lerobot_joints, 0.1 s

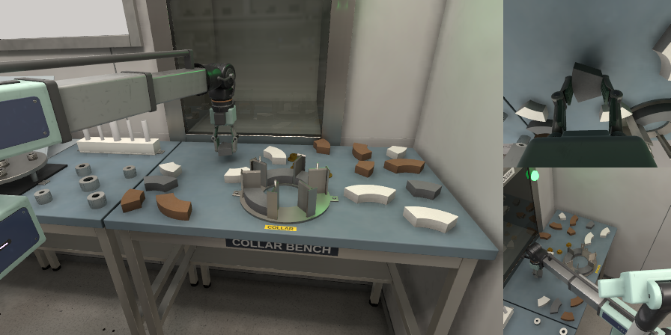R joints -69 87 171 171 0 -87 -19, 331 752 809, 0 0 -100, 100 -2 0, 45. Torso joints 585. Base. Camera 563 -109 1174, -15 88 -45, 99 15 -4
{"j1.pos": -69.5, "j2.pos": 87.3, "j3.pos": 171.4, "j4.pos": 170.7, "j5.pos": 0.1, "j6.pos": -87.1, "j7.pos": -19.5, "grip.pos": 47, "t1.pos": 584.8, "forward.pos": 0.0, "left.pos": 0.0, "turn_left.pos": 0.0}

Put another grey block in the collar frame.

{"j1.pos": -66.9, "j2.pos": 91.8, "j3.pos": 159.4, "j4.pos": 158.7, "j5.pos": 0.1, "j6.pos": -92.1, "j7.pos": -19.8, "grip.pos": 35, "t1.pos": 584.8, "forward.pos": 0.0, "left.pos": 0.0, "turn_left.pos": 0.0}
